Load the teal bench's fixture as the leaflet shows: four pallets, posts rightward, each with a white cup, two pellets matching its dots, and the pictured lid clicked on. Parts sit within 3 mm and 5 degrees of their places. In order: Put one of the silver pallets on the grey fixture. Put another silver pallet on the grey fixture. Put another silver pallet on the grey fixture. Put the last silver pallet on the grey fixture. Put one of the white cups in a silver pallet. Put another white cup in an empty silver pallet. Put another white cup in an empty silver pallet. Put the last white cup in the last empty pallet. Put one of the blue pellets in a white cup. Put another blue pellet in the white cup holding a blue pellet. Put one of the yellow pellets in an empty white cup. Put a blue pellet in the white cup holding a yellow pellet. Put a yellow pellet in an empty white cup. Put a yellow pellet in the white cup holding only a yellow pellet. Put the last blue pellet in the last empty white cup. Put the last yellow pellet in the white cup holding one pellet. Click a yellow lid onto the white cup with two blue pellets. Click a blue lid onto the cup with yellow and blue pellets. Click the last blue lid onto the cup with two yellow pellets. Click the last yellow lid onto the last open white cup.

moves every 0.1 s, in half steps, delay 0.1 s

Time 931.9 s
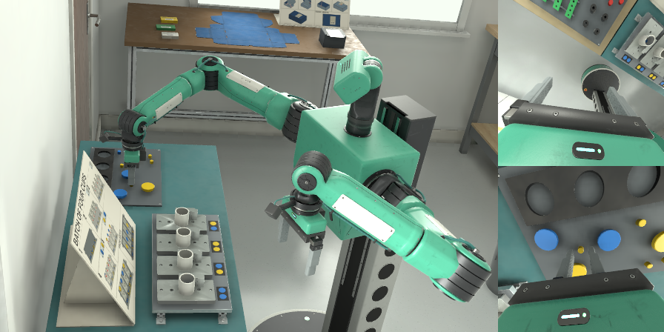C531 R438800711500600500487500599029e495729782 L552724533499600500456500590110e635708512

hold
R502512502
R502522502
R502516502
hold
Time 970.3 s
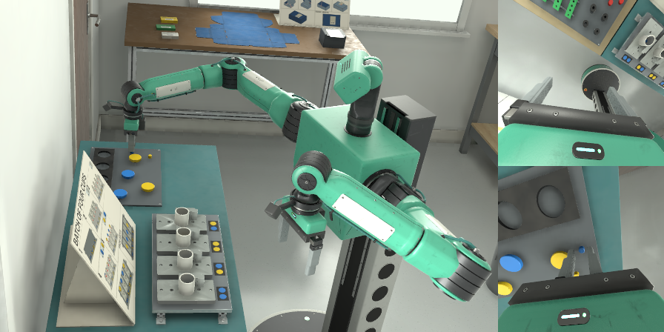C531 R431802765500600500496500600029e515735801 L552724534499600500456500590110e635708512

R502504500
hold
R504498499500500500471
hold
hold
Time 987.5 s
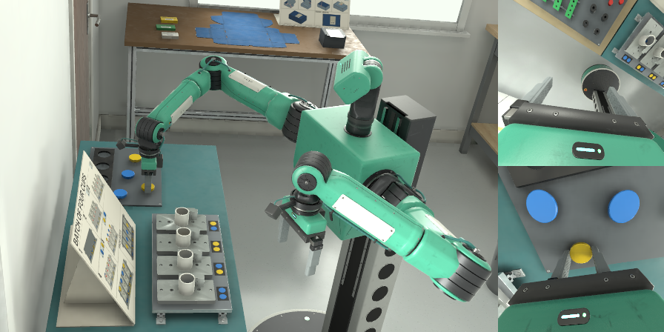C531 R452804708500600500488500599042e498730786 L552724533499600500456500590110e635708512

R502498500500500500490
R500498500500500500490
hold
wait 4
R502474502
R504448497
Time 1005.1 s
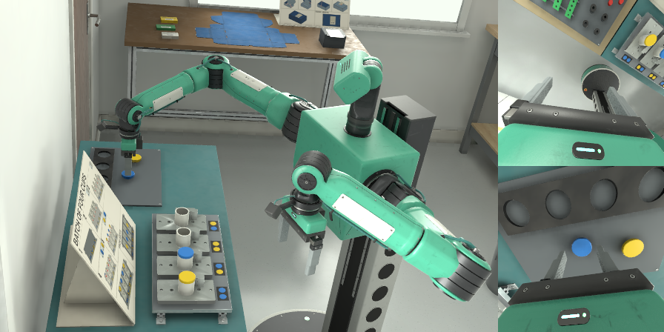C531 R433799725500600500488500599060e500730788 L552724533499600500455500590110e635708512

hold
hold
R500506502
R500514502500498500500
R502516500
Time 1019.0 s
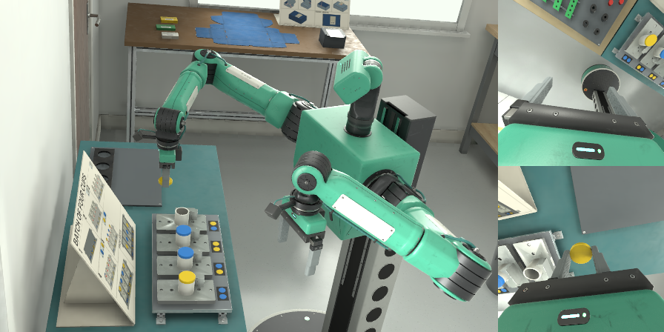C531 R470781680500600500488500599042e487717769 L552724533499600500456500590110e635707512

R550480406e462474411
R547488410e466480413
R542500419e472484414
R529520446e481498438
R514534475e488512466
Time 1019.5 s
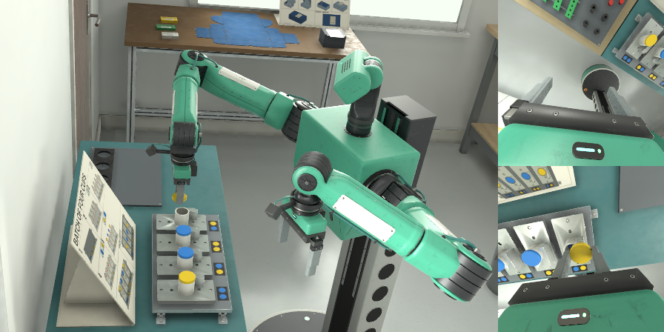C531 R482779656499600501488499599042e479712746 L553724533499600500456500590110e635707512

R505532495e492520489
R502524502e495516495
hold
R502502502
hold
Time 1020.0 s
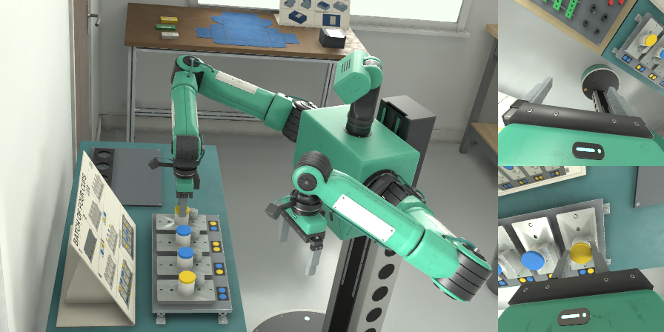C531 R483785654500600500488500599042e478715745 L553724533499600500456500590110e635707512

hold
R500504502
R502510500
R502516500
R502520500
R502522502
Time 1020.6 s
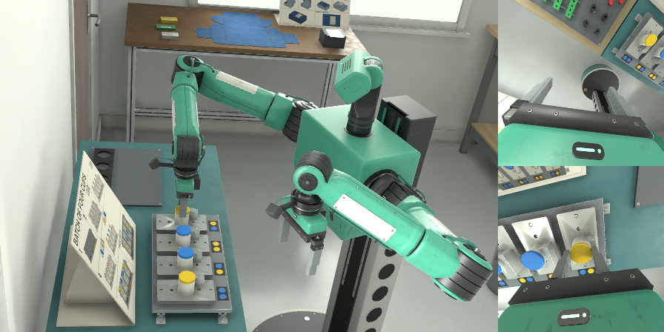C531 R483785653499600500488500599042e478715744 L553724533499600500456500590110e635707512

hold
hold
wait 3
R500522500
hold
hold
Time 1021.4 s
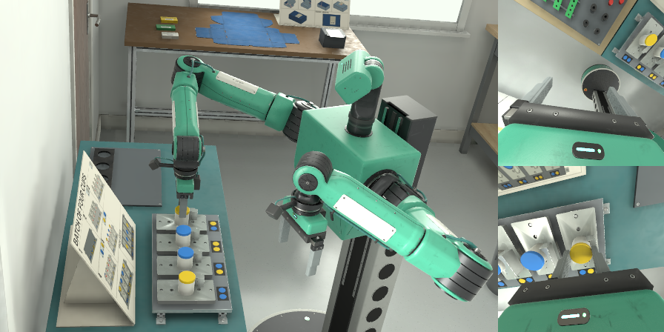C531 R483785654499600501488499599042e477715744 L553724533499600500456500590110e635707512

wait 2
R502522498
R504522499
R504522501
R503522504
R501522504
R500522502
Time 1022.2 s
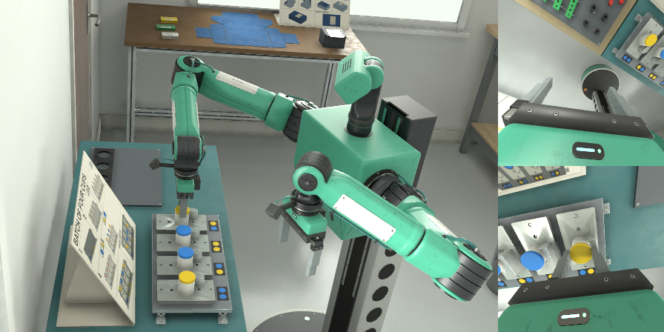C531 R484785654499600500488499599042e478715744 L553724533499600500455500590110e635707512

R500522500
hold
hold
R500512500
R500502500498500498512
R502500500
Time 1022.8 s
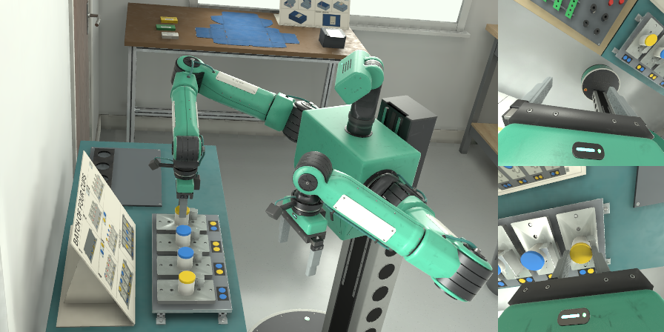C531 R483786653500600501488499599054e478715744 L552725533499600500455500590110e635707512

R502498502
hold
R503494504
R500480502
R500460502
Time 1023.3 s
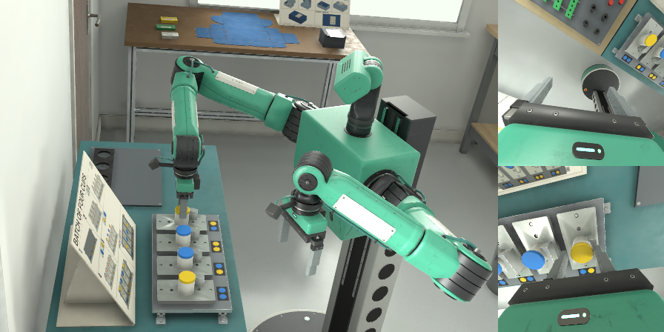C531 R483784653500600500488500599054e478715745 L553724533499600500455500590110e635707512

R505436505e509468504
R514420510
R531420523
R545430536
R552438541
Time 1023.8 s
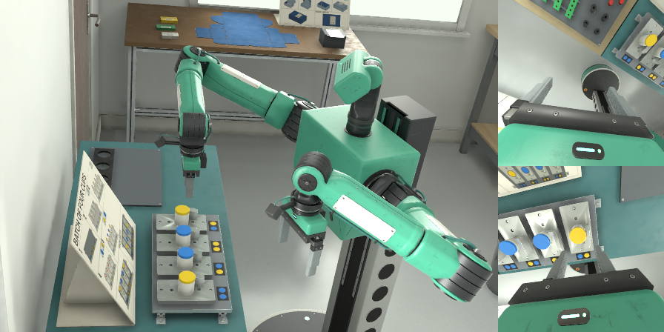C531 R490764658500600499488501599054e482706751 L553724533499600500455500590110e635707512

R554444541e522474531
R545458533
R531470523
R517486513
R505496505
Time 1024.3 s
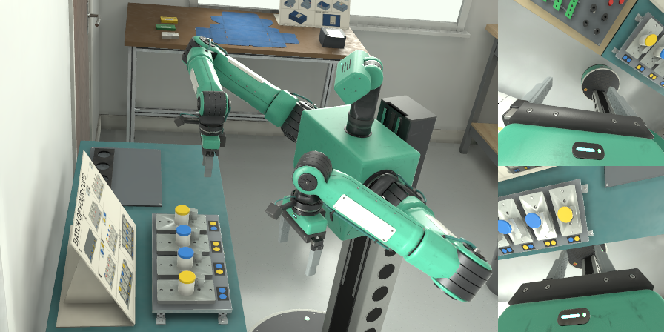C531 R500754665499600499488500599054e486702757 L553724533499600500455500590110e635707512

hold
hold
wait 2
R501500504
R501500506
hold
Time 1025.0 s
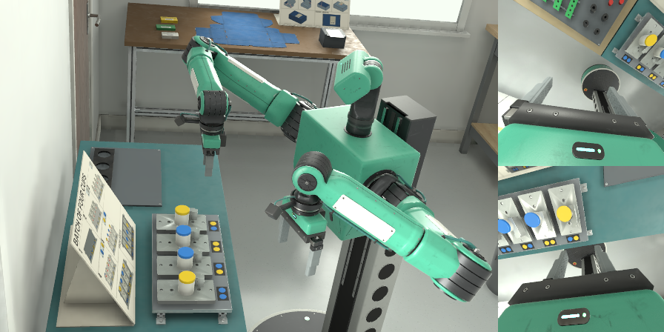C531 R500754666500600500488500599054e486702757 L553724533499600500456500590110e635707512

hold
hold
R500504480
R498510456500500500460
R496516432e478488423
R494520414e477486409
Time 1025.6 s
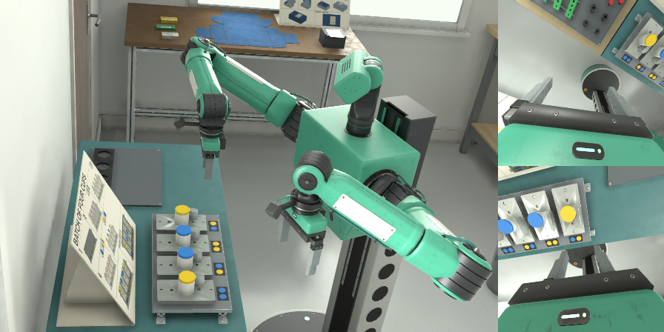C531 R499756659500600500488500599030e483701747 L553724533499600500455500590110e635707512

R495520405
R495522405
R493522406
R493522406
R495520403498500502500e498506401
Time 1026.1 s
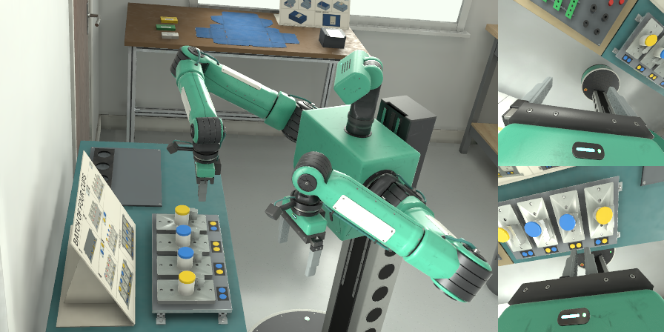C531 R497762632500600501488500599014e478701720 L553724533499600500456500590110e635707512

R495520403e503506404
R493520404e505514406
R493522406e509520407
R493522406e515522406
R493522406e520524407
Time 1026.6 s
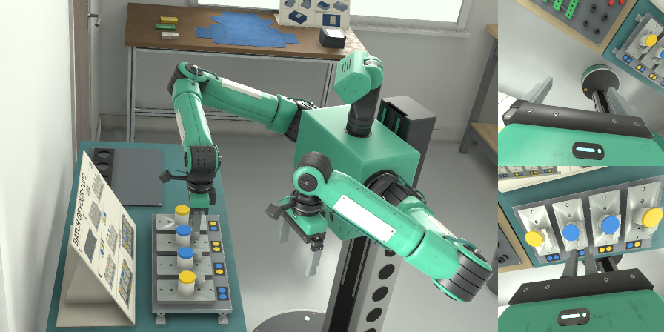C531 R495768605500600501488499599014e481705693 L553725533499600500455500590110e635707512

R493522408
R492526414
R493536430
R497542450
R497536474
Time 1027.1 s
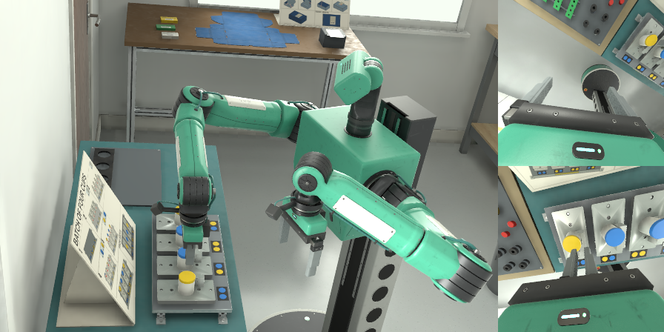C531 R493777581500600501488499599014e487713672 L553724533499600500455500590110e635707512

R499528494
R501518504
R501514504
R500512502
R500516502
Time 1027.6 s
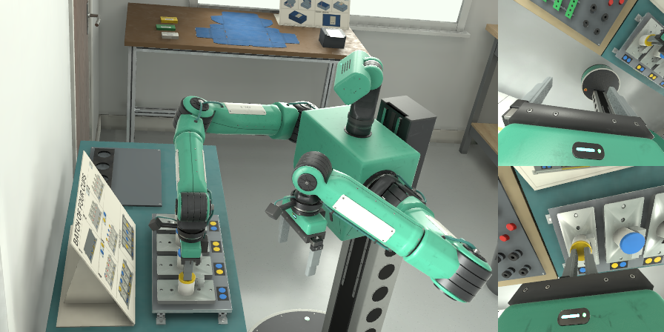C531 R493783579500600500488500599014e487716671 L553724533499600500456500590110e635707512

R500522502
R500528502
R500534502
R500538502
hold
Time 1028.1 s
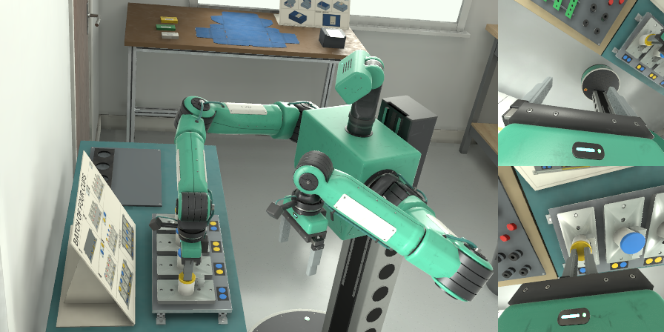C531 R493783579500600500488500599014e487716671 L553724534499600500456500590110e635707512

hold
R500518502
R500496502
R501472504
R505444507498500500540
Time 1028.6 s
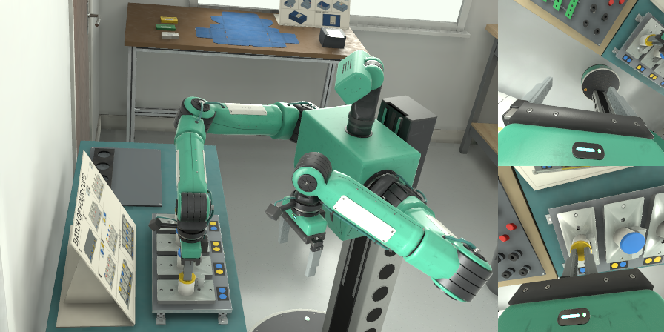C531 R493782579500600501488499599014e487715671 L552725533500600500455500590110e635707512

R524420520498500500540e503452518
R541410533500500500536e504442524
R555414543500500500500
R559426546
R550442540
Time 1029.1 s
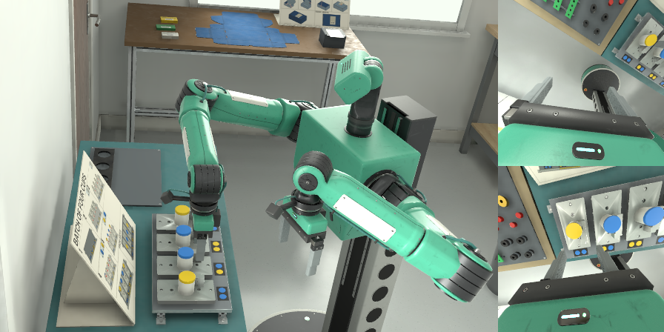C531 R502761586500600500488500599060e488700679 L553724533499600500455500590110e635707512

R538460530
R521480516
R507492507
hold
hold
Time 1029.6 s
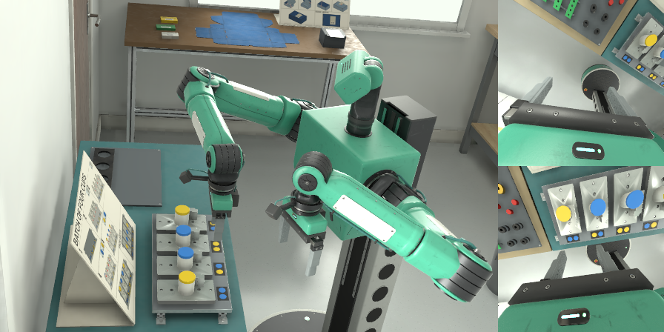C531 R509754591500600500488500599060e488697682 L553724533499600500456500590110e635707512

hold
hold
hold
hold
hold
